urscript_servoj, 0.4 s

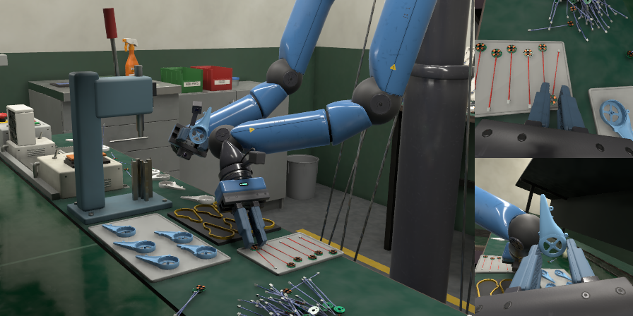R joints 1 13 52 104 -92 39, 489 -3 175, 7 97 24, 88 -17 44, 39. L joints -20 7 73 -40 -100 -64, 427 240 25, -7 71 -71, 100 10 0, 16. Torso joints 718. Base. Camera 740 1178 426, -28 -93 -24, -96 28 1
servoj([0.0090, 0.2289, 0.9153, 1.8175, -1.6111, 0.6728]) # right
rq_move(149) # right
servoj([-0.3519, 0.1187, 1.2703, -0.7063, -1.7454, -1.1169]) # left
rq_move(211) # left
set_torso([0.718])
set_base([0.000, 0.000, 0.0000])

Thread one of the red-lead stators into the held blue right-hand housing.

rq_move(176) # right
servoj([-0.3467, 0.1269, 1.3068, -0.6848, -1.7810, -1.0953]) # left
rq_move(233) # left
set_base([0.000, 0.000, 0.0001])
